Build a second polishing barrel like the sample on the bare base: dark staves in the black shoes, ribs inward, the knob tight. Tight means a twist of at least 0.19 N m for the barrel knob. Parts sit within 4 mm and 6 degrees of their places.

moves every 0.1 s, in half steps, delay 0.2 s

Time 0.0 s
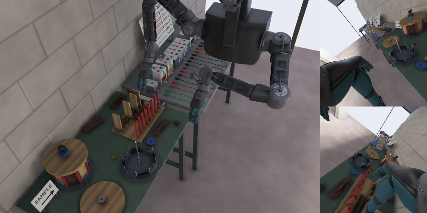C545 R465786584501600500454501411096t515488623i521606624m504606625r487607622e479670666 L531783516500600500545500589096t515512623i521394624m504394625r487393622e625741500

hold
Rm500498500
Ri498500500m500481499r500489501
Ri496500500m500456485r500458494
Ri495500500m502445462r502437467
Rm502459456r503450448
Ri498500500m502483469r502478458
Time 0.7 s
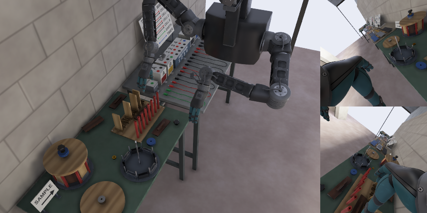C545 R465786584501600500454501411092t515488623i519605624m504583622r487590622e479670666 L531783516500600500545500589096t515512623i521394624m504394625r487393622e625741500

Rr501496480
Rm500499494r500499493
Rt500501500i500499500m500500496r500500494
R492494503500504500500t500512501i500489501r500501496
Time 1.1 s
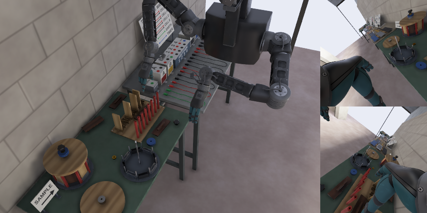C545 R465786584501600500454500411072t515488623i516605624m506544579r490540572e479670666 L531783516500600500545500589096t515512623i521394624m504394625r487393622e625741500

R479486509500508498500t500514501i500488501
R456496520497518496500t500515501i500485501
R434520530497530496500t500503501i500496501
R416546536495544495500t500507501i500491501m500500498r500500498
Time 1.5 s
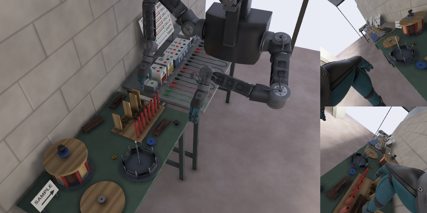C545 R462784585502600500451501413054t515500624i516594625m506544575r490540566e480669666 L531783516500600500545500589096t515512623i521394624m504394625r487393622e625741500

R406560538493556493500t500503500i500498500m500500499r500500499
R404566534491562493500t500509500i500493500m500500498r500500499e457584526
R405568526491566493500t500511499i500491499m500500497r500500497e456584515
R406566518489568496500t500500499i500501499m500500501r500500501e456588506
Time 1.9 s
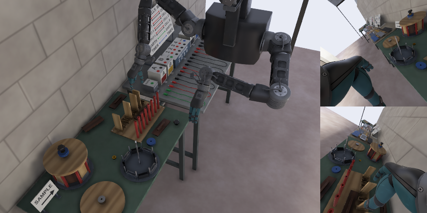C545 R447792591505600496429500430044t515506625i516586626m506544573r490540565e476678671 L531783516500600500545500589096t515512623i521394624m504394625r487393622e625741500

R409564511490568497500e457594498
R412562505488568500500e460594490
R413562499488568500500t500497500
R414562492488568502500
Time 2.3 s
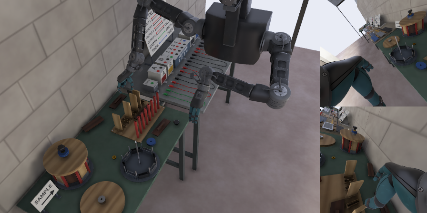C545 R426807595505599485403501474041t515509624i516585625m506544574r490540566e467695673 L531783517500600500545500589096t515512623i521394624m504394625r487393622e625741500

R411562487488568504500
R410564479489568506500
R409566471489568506500
R408568463489566508500
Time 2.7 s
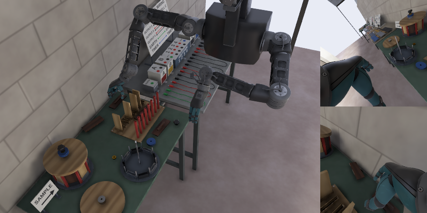C545 R408820593495597477402500521043t515507624i516586625m506544574r490540566e460716669 L531783517500600500545500589096t515512623i521394624m504394625r487393622e625741500

R409570457491562507500
R421570455493550507500
R436568461495536507500
R456558474497522505500
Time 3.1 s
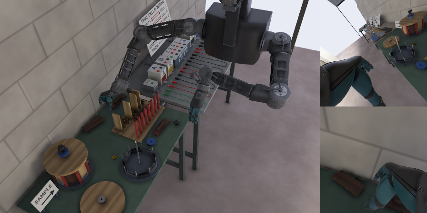C545 R389834585481595476421500561043t515507624i516586625m506544574r490540566e458744654 L531783517500600499545500589096t515512623i521394624m504394625r487393622e624741500

R476546487499512504500
R492528497
R498514500500502502500
hold
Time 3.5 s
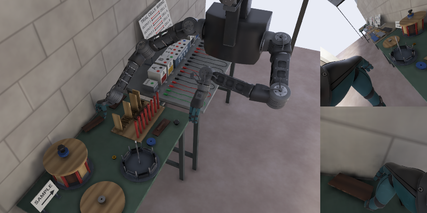C545 R381844580476594477430499571043t515507624i516586625m506544574r490540566e461759638 L531783516500600499545500589096t515512623i521394624m504394625r487393622e625741500

hold
R500502498
R495516497
R491530493
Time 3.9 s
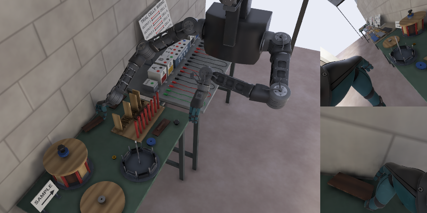C545 R381846580475594477430499572043t515507624i516586625m506544574r490540566e462760636 L531783516500600500545500589096t515512623i521394624m504394625r487393622e625741500

R491534491
R493526493500500502500
R495514497
hold
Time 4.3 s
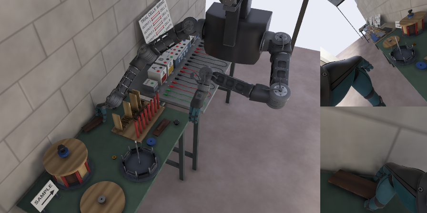C545 R379852579475594477430499572043t515507624i516586625m506544574r490540566e464763631 L531783516500600500545500589096t515512623i521394624m504394625r487393622e625741500

hold
hold
Rt500506500i500493500
hold
hold
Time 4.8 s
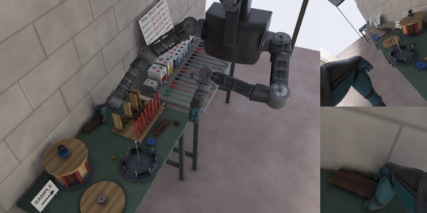C545 R379853578474594477430498572043t515507624i516586625m506544574r490540566e464764629 L531783517500600500545500589096t515512623i521394624m504394625r487393622e625741500

Rt500504500i500495500
hold
Rt500503500i500499500
Ri500497500
Rt500508499i500492499m500500497r500500498
Rt501512499i501487499r500500497
Rm500500497
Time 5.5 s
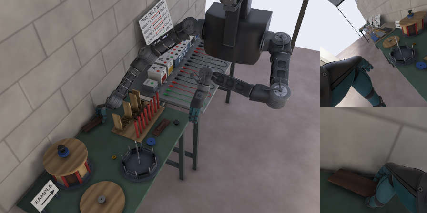C545 R379853578474594477430498572032t515514624i515578625m506544574r490540566e464764629 L531783516500600500545500589096t515512623i521394624m504394625r487393622e625741500

Rt501513498i501486498m500500497r500500497
Rt501514498m500500497r500500497
Rm500500497
Rm500500497r500500497
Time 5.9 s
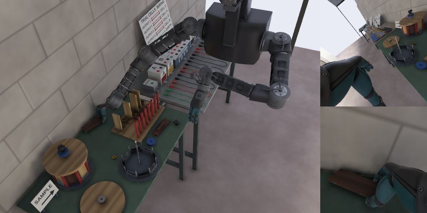C545 R379853578474594477430498572031t515515624i515577625m506544570r490540562e464764629 L531783517500600500545500589096t515512623i521394624m504394625r487393622e625741500

hold
Rm500500497r500501497
hold
Rm500500497r500501498
hold
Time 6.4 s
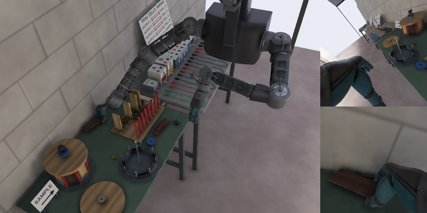C545 R379853578474594477430498572031t515515624i515577625m506544565r490541558e464764629 L531783516500600500545500589096t515512623i521394624m504394625r487393622e625741500

R500486500t500512498i501488498m500501498r500501499
R498464500t500511499r500502499
R496442499498500500500i502489499e479466533
R493430495t500511499
R491426491496500501500i501490499
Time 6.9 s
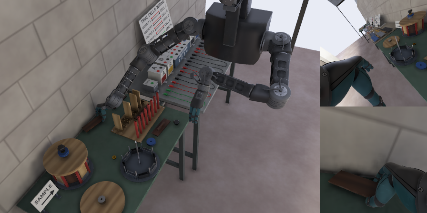C545 R379849578474594477430498572031t515515624i515576625m506545562r490542556e463763631 L531783516500600500545500589096t515512623i521394624m504394625r487393622e625741500

R490426489496500501500t501510499
R488428488496500501500
R484428484
R486428486
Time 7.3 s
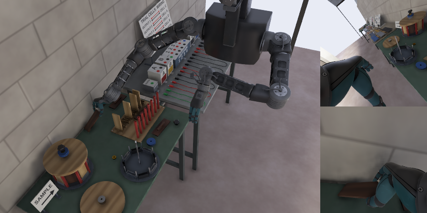C545 R378837577474593476430499572031t514515624i515577626m506545562r490543555e460756637 L531783516500600500545500589096t515512623i521394624m504394625r487393622e625741500

R495426491498498500500
R512428486500492500500
R534430469502482498500
R555434450503470495500
